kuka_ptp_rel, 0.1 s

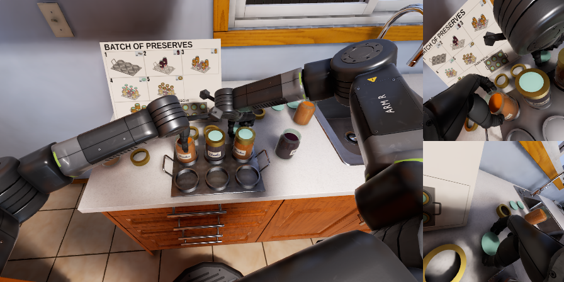R joints 93 37 -122 91 58 -78 125, 525 -302 15, 0 0 -100, 50 -87 0, 59, tips 15 9 125, 24 84 126, 7 83 125, -10 40 66, -22 39 59. L joints 71 8 -81 95 37 -85 74, 470 -87 96, -1 -3 -100, -98 18 0, 56, tips 15 -11 124, 24 -81 125, 6 -81 126, -10 -42 56, -22 -42 51. Torso joints 387. Base. Head -20 50. Camera 65 -29 565, 60 -22 -77, -34 -94 0

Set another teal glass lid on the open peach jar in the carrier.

R: GRIP(40.1)
R: SET_thumb({thumb_x 0.0, thumb_y 1.5, thumb_z 0.4})
R: SET_index({index_x 0.0, index_y -2.5, index_z 0.3})
R: SET_middle({middle_x 0.0, middle_y -2.4, middle_z 0.4})
L: PTP_REL {A1 -1.68, A2 1.97, A3 1.33, A4 1.21, A5 -0.13, A6 3.34, A7 0.40}
L: GRIP(77.2)
L: SET_thumb({thumb_x 1.0, thumb_y 5.4, thumb_z -1.0})
L: SET_index({index_x 0.0, index_y -5.9, index_z 0.0})
L: SET_middle({middle_x 0.0, middle_y -5.8, middle_z 0.1})
L: SET_ring({ring_x 0.0, ring_y 1.0, ring_z 1.0})
